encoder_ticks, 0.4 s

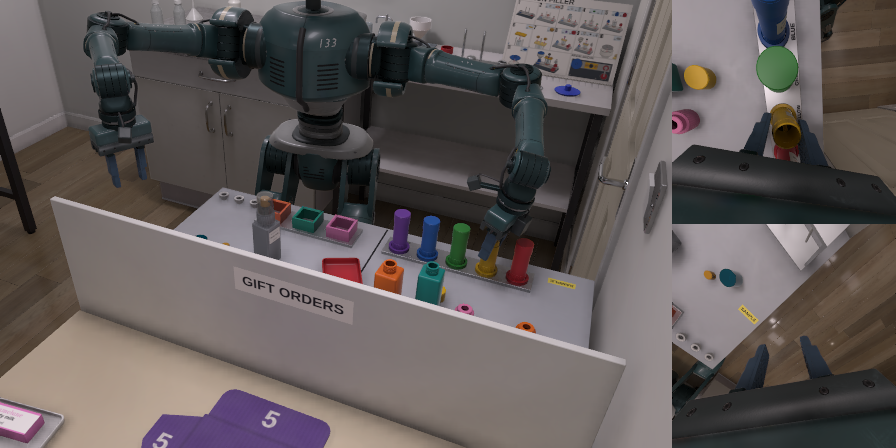R joints 108 41 -106 79 -76 89 -15, 540 -259 171, 0 0 -100, 78 -63 0, 45. L joints 97 70 -108 71 -73 85 -120, 448 496 66, -9 -18 -98, -88 47 0, 36. Torso joints 396. Base. Camera 1509 394 795, -81 -18 -56, -23 97 3
3271,2515,847,2946,1178,3060,1875,45,3149,2847,819,2857,1212,3020,687,36,396,0,0,2048

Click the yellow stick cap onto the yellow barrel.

3271,2515,847,2946,1178,3060,1875,45,3168,2848,806,2861,1216,3025,690,45,397,0,0,2048
